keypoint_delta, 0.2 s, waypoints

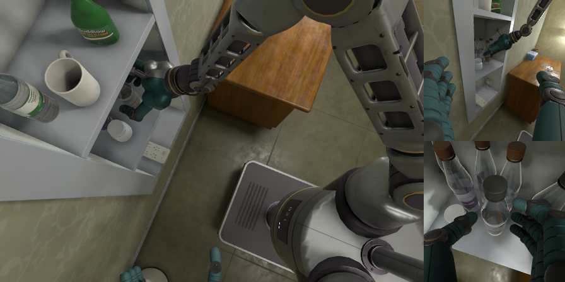R -295 908 340, -78 62 8, 11 0 99, 81, tips 0 -56 232, 37 54 234, 0 54 234, -37 54 234. L -105 780 -203, -25 8 96, 96 -10 26, 202, tips 0 120 232, 37 -117 234, 0 -117 234, -37 -117 234. Camera 1978, 0 98 18, 100 0 0

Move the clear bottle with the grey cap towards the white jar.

R495504500498500498500499507t500500500i500500500m500500500r500500500 L501500500500500499499499500
